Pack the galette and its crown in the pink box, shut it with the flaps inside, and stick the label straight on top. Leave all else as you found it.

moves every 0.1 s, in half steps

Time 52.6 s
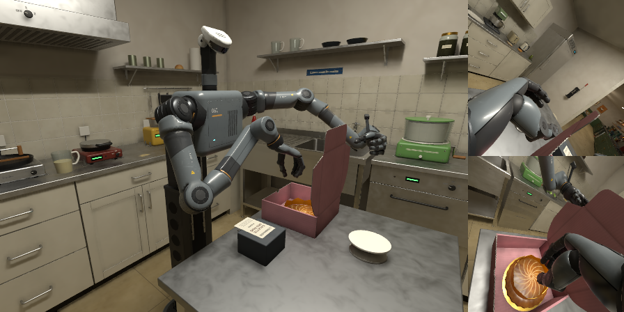C515 R550574478508600503598492516023t517528624i525566625m506567625r486567621e465577422 L624546479413510452451500587047t517485624i526422625m506421625r485421621e582508559

R561430560512486463500i501508500m500508500r499508500 L511490495502502496500
R563420556512484457500 L509490493503500494500
R562414548510484455500 L509494491505500494500
R557404537510486453500 L509500491505502492500
R554398527509486451500e534470479 L507506491503502492500
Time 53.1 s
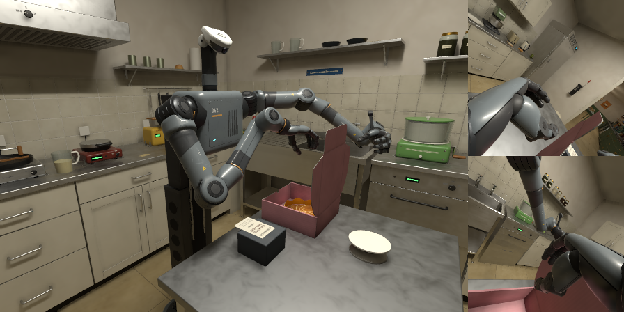C515 R568551492544588516584453527039t517519624i526574625m506575625r485575621e476574426 L626544478413516453453500588047t517485624i526422625m506421625r485421621e582508555

R547396514507484448500e529466465 L505510492503500494500
R540392502505484446500e516478477 L503512492505500494500
R529388487501484444500 L501512494505500494500
R519390474497486442500 L501512494503500494500
R510392459496486439500 L499514494503500492500
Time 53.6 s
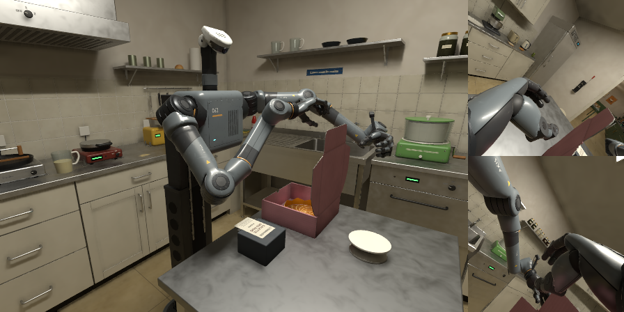C515 R579521492578556526546419536039t517519624i526574625m506575625r485575621e481567419 L628548476414522454453500588047t517485624i526422625m506421625r485421621e583509553

R501400446492484439500 L497512494505498492500
R490414433488486439500 L499512494505498494500
R481428424485486440500 L496510496503500494500
R471448419481486446500 L496510498503498492500
R466466416479488450500 L496508500505498492500
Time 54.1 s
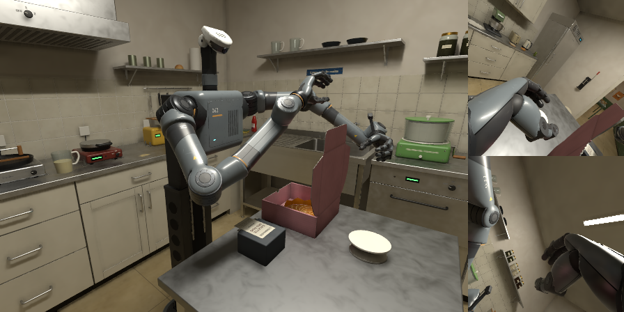C515 R576497475593512535492414550039t517519624i526574625m506575625r485575621e472559404 L627551474416529454452500587047t517485624i526422625m506421625r485421621e582508554

R464484414478488454500 L494508501505498492500
R464500414474486455500 L494506503503498492500e496498520
R464516414472486459500 L495506506503498494500
R464528414469486463500 L497508510503498494500
R466544414467486467500 L495508510503498494500
